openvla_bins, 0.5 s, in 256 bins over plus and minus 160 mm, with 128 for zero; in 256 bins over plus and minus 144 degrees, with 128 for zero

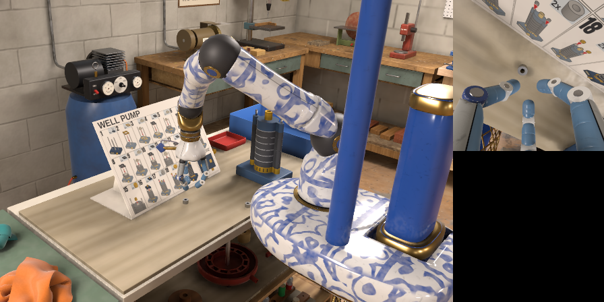R -112 100 1416, -3 92 40, 55 -31 77, 27, tips 0 -22 147, 19 11 146, -18 11 146. Base. Camera 737, 4 -92 -40

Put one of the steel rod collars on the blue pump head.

120 148 130 128 128 128 50 128 128 128 128 128 128 128 128 128 128 128 128
